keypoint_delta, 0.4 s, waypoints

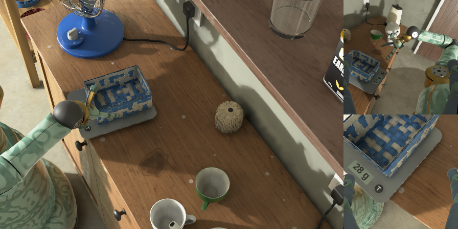R -156 1107 766, 29 74 61, 91 -3 -41, 83, tips 0 -49 96, 0 48 97. L -397 852 1020, 64 15 -75, -71 -26 -65, 83, tips 0 50 96, 0 -49 97. Camera 2046, 2 83 56, 100 -2 0

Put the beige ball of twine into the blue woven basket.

R589502537592489497537488424t500500500i500501500 L500500500
